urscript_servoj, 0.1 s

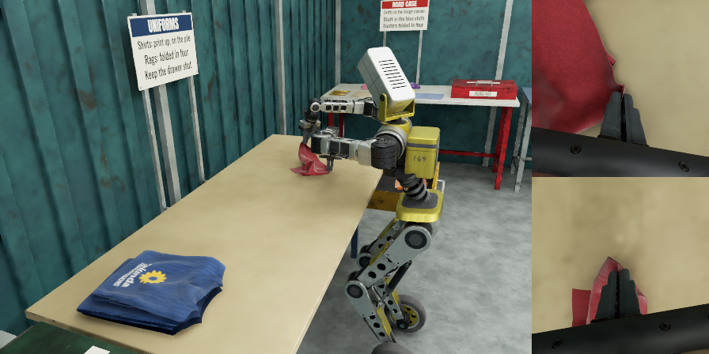R joints 92 58 -86 84 80 -82 57, 551 -364 936, 28 -5 -96, -49 -87 -10, 2. L joints 86 -21 -98 66 82 -67 9, 379 -245 845, 13 -27 -95, -98 -19 -8, 2. Torso joints 350. Base. Camera -182 1711 1620, 40 -84 -37, -91 -41 -5
servoj([1.5975, 1.0039, -1.5009, 1.4660, 1.4004, -1.4319, 0.9898]) # right
rq_move(251) # right
servoj([1.5007, -0.3734, -1.7090, 1.1443, 1.4327, -1.1635, 0.1657]) # left
rq_move(249) # left
set_torso([0.350])
set_base([0.000, 0.000, 0.0000])

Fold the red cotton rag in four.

servoj([1.6073, 1.0157, -1.4784, 1.4862, 1.4193, -1.4430, 1.0583]) # right
rq_move(255) # right
servoj([1.5475, -0.3196, -1.6732, 1.2247, 1.4341, -1.1862, 0.1585]) # left
set_base([0.000, 0.000, -0.0001])
